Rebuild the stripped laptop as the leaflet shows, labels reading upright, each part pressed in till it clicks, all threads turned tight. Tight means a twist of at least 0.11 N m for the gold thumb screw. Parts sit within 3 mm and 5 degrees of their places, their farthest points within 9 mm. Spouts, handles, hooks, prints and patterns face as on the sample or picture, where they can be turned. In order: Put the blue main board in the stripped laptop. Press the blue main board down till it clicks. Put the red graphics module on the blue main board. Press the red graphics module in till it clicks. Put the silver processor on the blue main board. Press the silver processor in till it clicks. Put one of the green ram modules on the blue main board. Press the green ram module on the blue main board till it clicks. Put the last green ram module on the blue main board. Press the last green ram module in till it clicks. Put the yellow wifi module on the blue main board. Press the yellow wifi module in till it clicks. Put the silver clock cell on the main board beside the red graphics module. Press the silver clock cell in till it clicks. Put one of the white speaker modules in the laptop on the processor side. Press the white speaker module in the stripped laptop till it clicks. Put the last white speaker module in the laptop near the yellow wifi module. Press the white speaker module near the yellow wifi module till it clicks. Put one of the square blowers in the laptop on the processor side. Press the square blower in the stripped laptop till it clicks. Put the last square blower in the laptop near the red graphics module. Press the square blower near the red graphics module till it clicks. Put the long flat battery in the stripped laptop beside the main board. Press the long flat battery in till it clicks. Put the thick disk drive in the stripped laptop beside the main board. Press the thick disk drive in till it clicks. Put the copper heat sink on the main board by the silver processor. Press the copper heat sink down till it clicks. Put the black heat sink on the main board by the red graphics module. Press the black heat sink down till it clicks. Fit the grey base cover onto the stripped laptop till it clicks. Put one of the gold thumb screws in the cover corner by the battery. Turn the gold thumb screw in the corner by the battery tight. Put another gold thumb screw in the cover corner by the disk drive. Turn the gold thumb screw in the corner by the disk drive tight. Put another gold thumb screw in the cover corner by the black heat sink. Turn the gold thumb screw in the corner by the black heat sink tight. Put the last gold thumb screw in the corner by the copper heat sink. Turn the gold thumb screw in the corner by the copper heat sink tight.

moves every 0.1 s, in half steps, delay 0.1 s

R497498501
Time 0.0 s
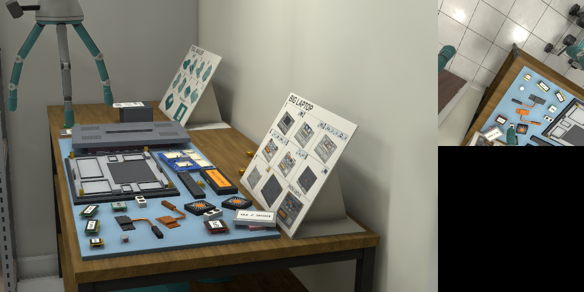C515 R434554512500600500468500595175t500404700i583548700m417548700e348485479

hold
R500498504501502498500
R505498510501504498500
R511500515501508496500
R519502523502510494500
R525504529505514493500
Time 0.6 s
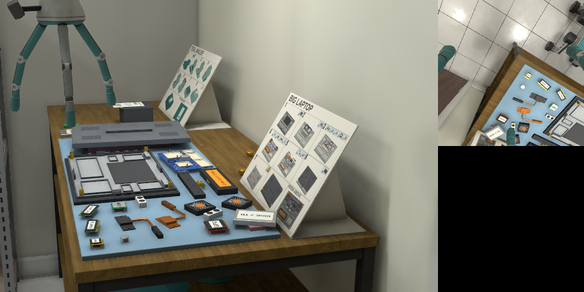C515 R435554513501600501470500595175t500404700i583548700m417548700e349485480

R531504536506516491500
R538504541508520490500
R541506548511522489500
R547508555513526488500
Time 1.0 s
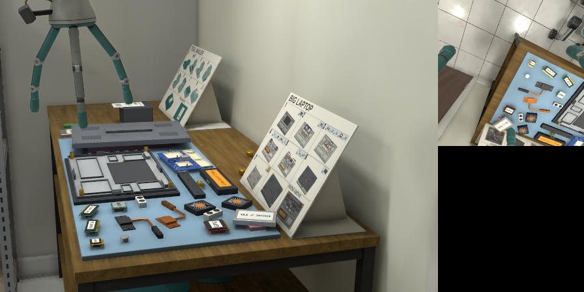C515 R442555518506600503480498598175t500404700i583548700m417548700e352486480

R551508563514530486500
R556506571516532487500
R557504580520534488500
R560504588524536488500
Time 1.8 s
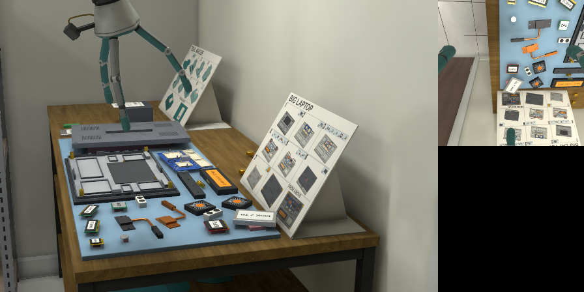C515 R465558547525595520519475595175t500404700i583548700m417548700e368490485

R556492630542542497500
R551490638548542499500
R546486645552542503500
R540480651555542507500e550520532
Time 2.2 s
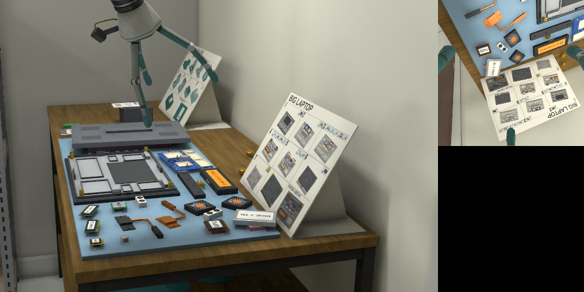C515 R476557571534587536542452577175t500404700i583548700m417548700e378494490

R531476656559540513500e554520538
R525470660562538518500e551522539
R515466665566534524500e549528541
R505460667568532529500e549530545
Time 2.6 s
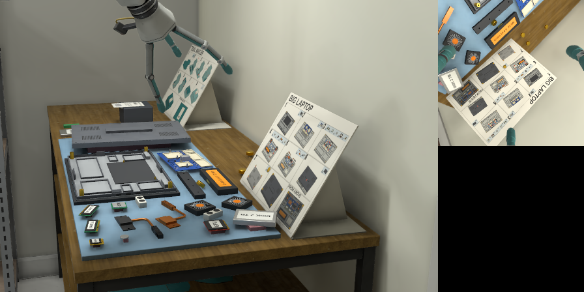C515 R485551604540571558564433537175t500404700i583548700m417548700e390500499

R498450669571528532500e549530549
R495430672574522531500e550530554
R500388670577512517500e547530555
R509338646575496484500e540524550
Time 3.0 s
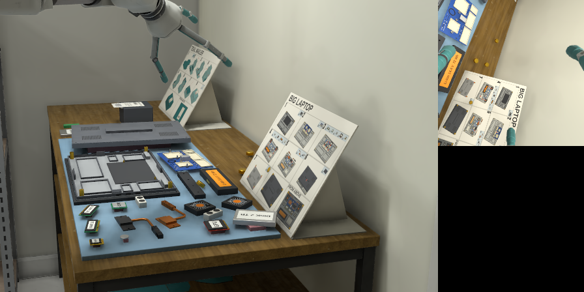C515 R486542632540552576578438501175t500404700i583548700m417548700e398504507

R510298607562484447500e527512534
R490284569547476419500e518504524
R457292550535472404500e514498518
R421314542528468401500e514498518
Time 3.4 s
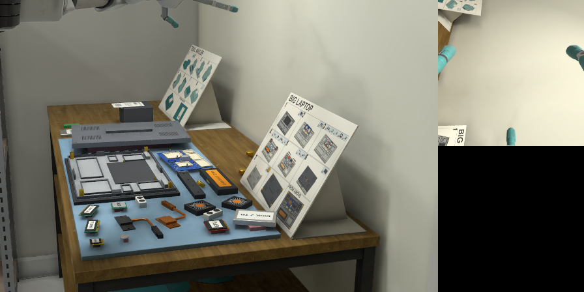C515 R488507655540510591564425480175t500404700i583548700m417548700e404507515

R382346544522460401500e516492519
R351382545513452402500e517494522
R341422538508450409500e519496527
R335460536499448414500e522496532
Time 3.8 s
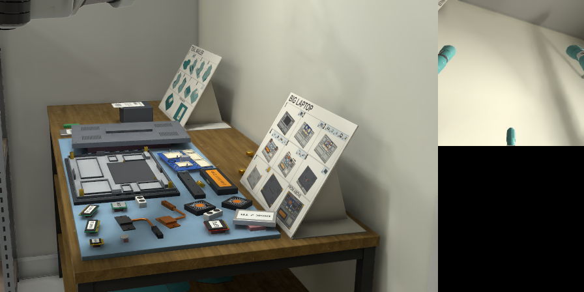C515 R469475663514479597516404477175t500404700i583548700m417548700e408506519

R340490536491446424500e527492541
R351516540483444433500e533484552
R367538542473446442500e538478562
R387556542463450447500e541472572
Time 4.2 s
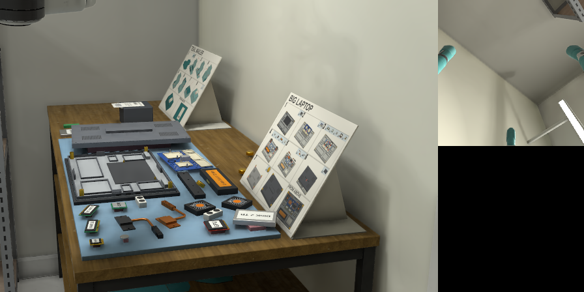C515 R438472669473485595476405479175t500404700i583548700m417548700e412505526

R409572535454456452500e538466573
R434582526449462454500e535460574
R459588518444470457500e532460577
R481590510441478458500e527458573
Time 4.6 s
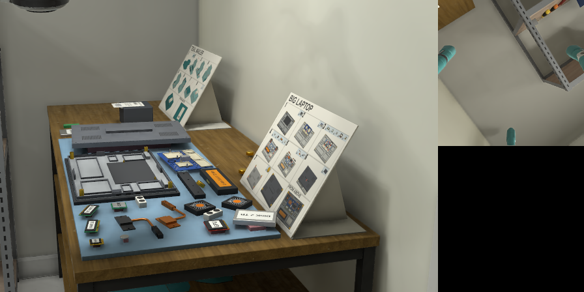C515 R419487675447521582452413492175t500404700i583548700m417548700e420499539

R501586503438486461500e520460570
R517580494440494461500e517462565
R532568489442500462500e513456559
R541560484443506465500e510462556
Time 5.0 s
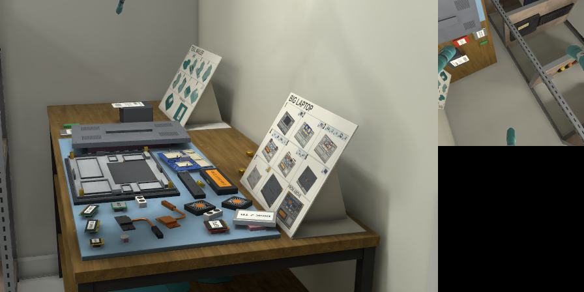C515 R418505674450561561432428515175t500404700i583548700m417548700e424492552

R549544480445510465500e508462557
R552534477449512467500e504462549
R553522476454514469500e503460548
R551512475457518472500e501466546
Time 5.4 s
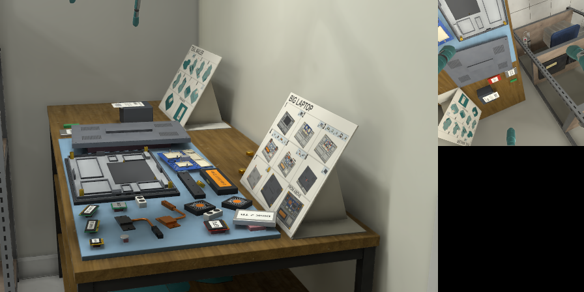C515 R428517669467587538421453540175t500404700i583548700m417548700e426485563

R548504476461518474500e499470540
R543498478466518476500e499474536
R536494480470516478500e497476529
R531492482476516480500e498480523
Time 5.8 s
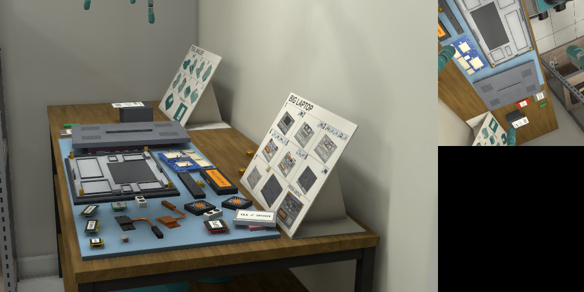C515 R439520663485597517421478557175t500404700i583548700m417548700e426479570

R526488484479514483500e498482523
R520490487484512487500e498486516
R514490491487510490500e497490512
R509492493490508492500e498494506
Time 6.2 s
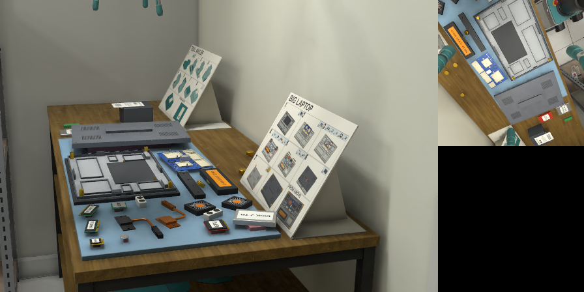C515 R445518659496600504425494566175t500404700i583548700m417548700e425476575

R503494497
hold
hold
hold
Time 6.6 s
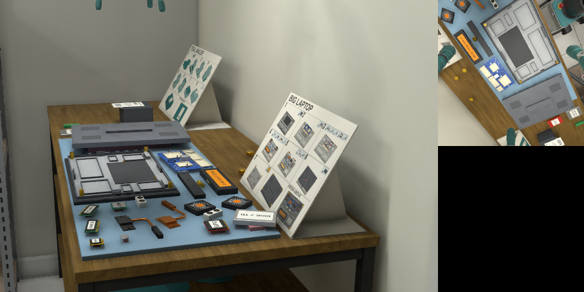C515 R447518657500600500428500569175t500404700i583548700m417548700e425474576

hold
hold
R494496504
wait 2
R496498500
R496498500
